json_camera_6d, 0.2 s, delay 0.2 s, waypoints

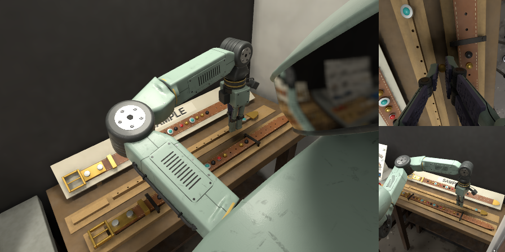R 146 -7 841, 8 79 61, 45 52 -73, 11. Base. Camera 576, -8 -79 -60
{"arm": {"position": [0.146, -0.007, 0.841], "rotation": [0.889, -0.334, 0.314, 0.451, 0.515, -0.729], "gripper": 0.011}, "base": [0.000, 0.000, 0.000]}

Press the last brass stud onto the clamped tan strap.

{"arm": {"position": [0.146, 0.043, 0.797], "rotation": [0.889, -0.334, 0.314, 0.450, 0.509, -0.733], "gripper": 0.000}, "base": [0.000, 0.000, 0.000]}
